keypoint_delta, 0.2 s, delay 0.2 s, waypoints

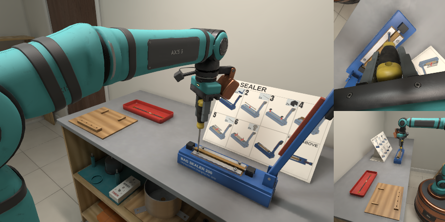R 121 297 610, -1 100 0, -32 0 95, 33. Base. Camera 518, 1 42 91, 100 -2 0

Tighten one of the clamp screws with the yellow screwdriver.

R499502500457500518547500483 B501501500
